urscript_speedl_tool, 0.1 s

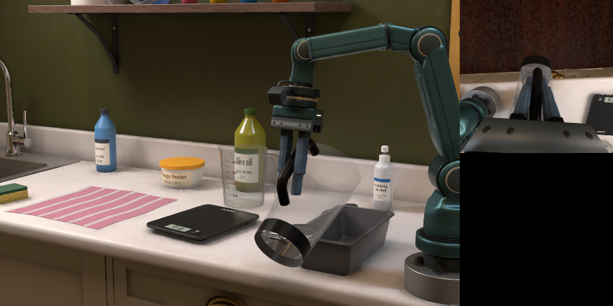R 101 298 1206, -11 98 -14, -78 0 62, 18. Camera 1391, 0 19 98, 100 1 0

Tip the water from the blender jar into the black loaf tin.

speedl(in_tool([-0.010, -0.001, -0.012, 0.01, 0.26, 0.00]), a=5)
rq_move(255)
